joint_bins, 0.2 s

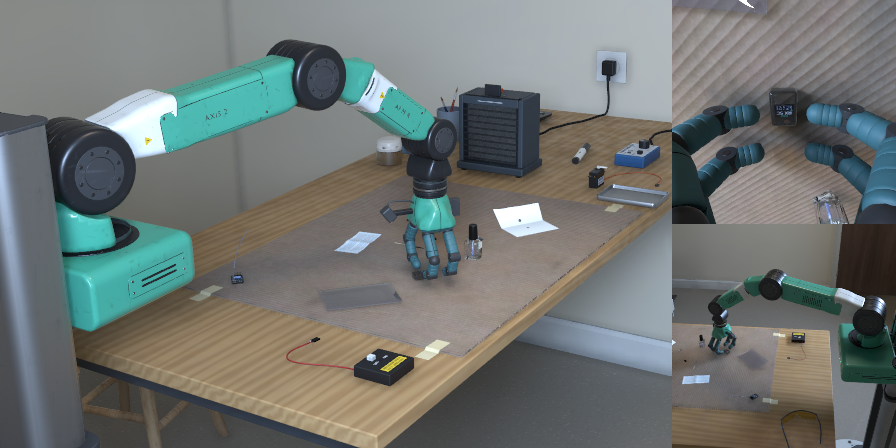R joints 15 76 51 0 53 -68, 686 -173 5, 0 0 -100, 61 79 0, 35, tips 18 -25 131, 18 25 130, -18 25 131, -18 -25 131. Torso joints 804. Camera -916 -1122 752, 77 55 -33, 57 -82 -4

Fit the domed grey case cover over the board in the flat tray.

128 129 127 128 127 128 70 128 128 128 128 128 128 128 128 128 128 128 128 128
